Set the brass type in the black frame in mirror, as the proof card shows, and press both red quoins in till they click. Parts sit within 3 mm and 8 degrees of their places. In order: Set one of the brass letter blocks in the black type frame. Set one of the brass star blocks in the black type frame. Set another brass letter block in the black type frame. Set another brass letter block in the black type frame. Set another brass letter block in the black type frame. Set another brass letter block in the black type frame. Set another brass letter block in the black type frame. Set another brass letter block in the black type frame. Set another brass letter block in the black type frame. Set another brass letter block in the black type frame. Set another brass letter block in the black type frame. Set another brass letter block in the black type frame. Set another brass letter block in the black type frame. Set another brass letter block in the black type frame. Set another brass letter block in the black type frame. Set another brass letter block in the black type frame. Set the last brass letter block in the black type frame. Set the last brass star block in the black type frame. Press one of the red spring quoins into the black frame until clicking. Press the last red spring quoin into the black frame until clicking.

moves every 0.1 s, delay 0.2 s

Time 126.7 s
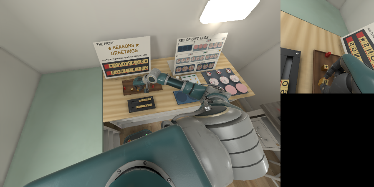C564 R498662340502600499403502523004t515532624i516558626m507544567r490540560l479540554e590598298 E480564

R494499472499458500500
R494499472499457500500
R494499472499457500500m500501498r500501499l500501499
R493500472500457500500
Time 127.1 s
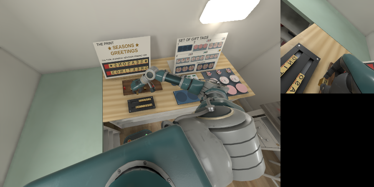C564 R496661330503600499406502467004t515532624i516558626m507544564r490541557l479541552e585597303 E480564

R494500472500457500500
R494500472500457499500r499501499
R494500472499457499500
R493500473499458499500
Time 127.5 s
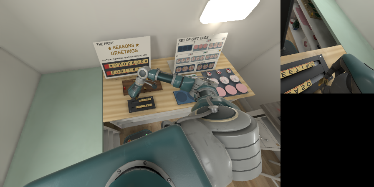C564 R494661319502600500442502418005t515532624i516558626m507545563r490542557l478541551e575599309 E480564

R494500475500462499500
R495502478500467499500
R496505484500476499500
R497508490500485500500
